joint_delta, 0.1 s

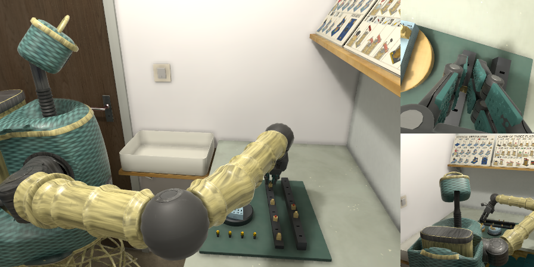R joints 107 36 77 97 -64 -60 -27, 783 9 75, 5 47 -88, 99 -12 0, 12. Torso joints 492. Base. Camera 555 -885 646, -2 91 -40, 100 0 -4

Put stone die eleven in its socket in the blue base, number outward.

R540515486535471515625488
